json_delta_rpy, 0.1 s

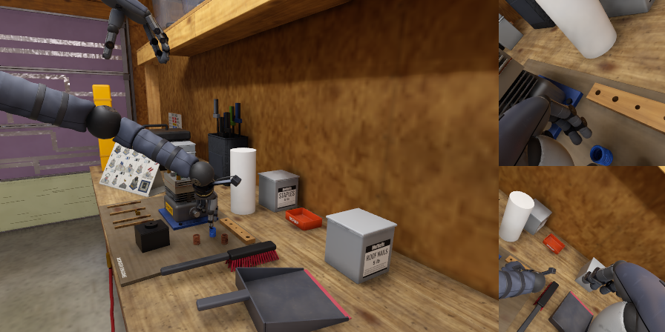R 435 73 574, 0 0 -100, 100 0 0, 96, tips 15 -12 123, 21 106 124, 4 106 125, -13 107 122, -28 104 102. L 668 203 70, 0 0 -100, -51 -86 0, 29, tips 15 -25 124, 24 -69 125, 7 -69 125, -10 -40 66, -21 -39 60. Base. Camera 290 -642 482, 52 82 -23, 85 -53 1

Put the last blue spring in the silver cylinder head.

{"left": {"position": {"x": 0.4, "y": -0.1, "z": -3.3}}}
